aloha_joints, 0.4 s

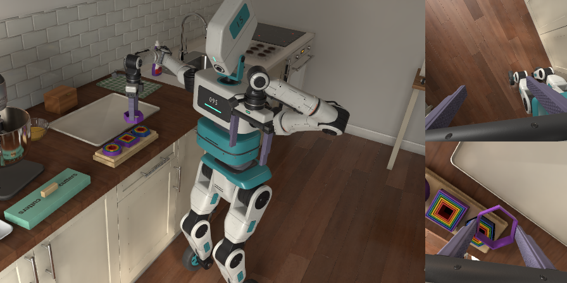R joints 79 102 -64 132 102 -100 75, 267 -411 111, 0 -1 -100, -68 -73 1, 80. L joints 165 65 -127 105 -54 115 -142, 320 361 311, 0 0 -100, 0 -100 0, 128. Torso joints 381. Base. Camera 1234 1130 1017, -61 -62 -50, -74 66 8
[2.876, 1.128, -2.213, 1.834, -0.937, 1.999, -2.470, 1.00, 1.380, 1.775, -1.109, 2.307, 1.777, -1.751, 1.312, 0.62, 0.381, 0.000, 0.000, 0.000]

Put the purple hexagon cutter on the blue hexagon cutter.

[2.877, 1.129, -2.212, 1.835, -0.936, 1.999, -2.469, 1.00, 1.344, 1.661, -1.099, 2.428, 1.777, -1.718, 1.483, 0.55, 0.381, 0.000, 0.000, 0.000]
